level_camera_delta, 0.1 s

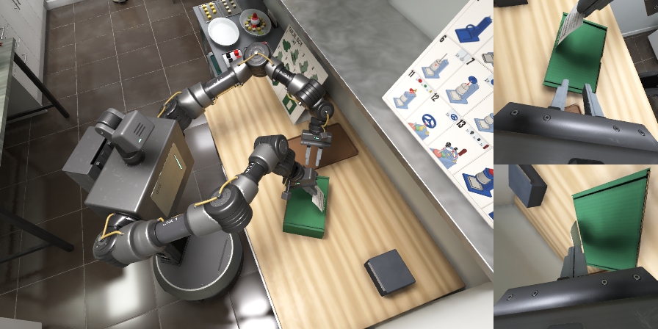R 154 982 496, 53 84 -11, -82 54 18, 0. L 169 1005 637, -13 82 -56, -98 -3 19, 28. Base. Camera 1183, -7 84 54, 100 9 0

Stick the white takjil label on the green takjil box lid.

R498516502500500500499 L500500500 B500500500
